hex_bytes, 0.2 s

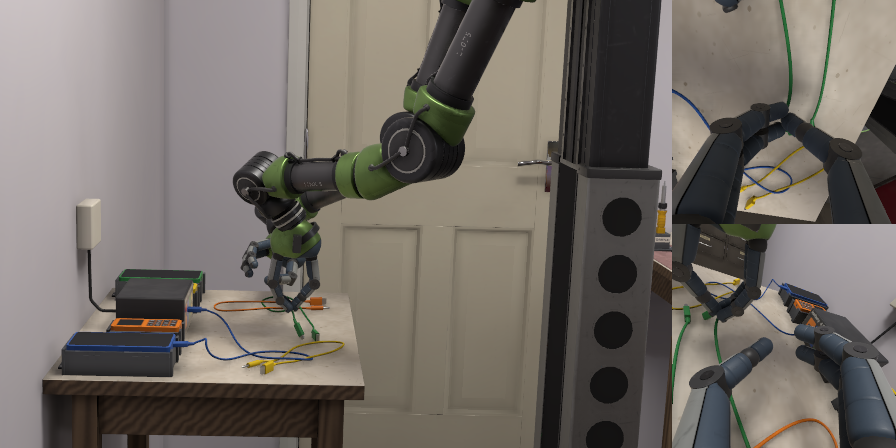R -127 437 1918, -34 20 -92, -84 -50 20, 21, tips 0 -20 146, 12 19 147, -12 19 146. L -66 468 1824, -5 100 2, 99 5 10, 0, tips 0 6 145, 12 -4 146, -12 -5 146. Base. Camera 1347, 1 17 98, 100 -3 0

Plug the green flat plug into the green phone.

800800800800800800D508008008008008008008008008007F87F57C69867F3A12FFF800800800800800800800800800800800800
